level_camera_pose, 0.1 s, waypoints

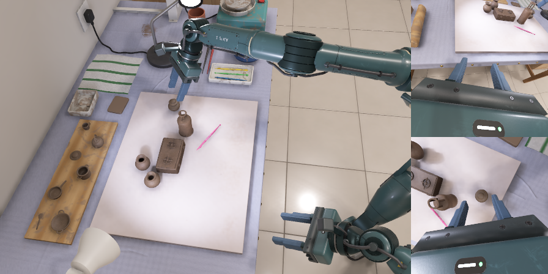R -133 763 748, -37 91 -17, -44 -1 90, 54. L 137 789 310, -79 50 36, 42 1 91, 54. Camera 854, -5 80 60, 100 6 0
R467691437463591483456499590054 L534697328421550536542501591054

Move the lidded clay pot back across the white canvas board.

R474680438463591482456499590054 L534697328422551536542501591054
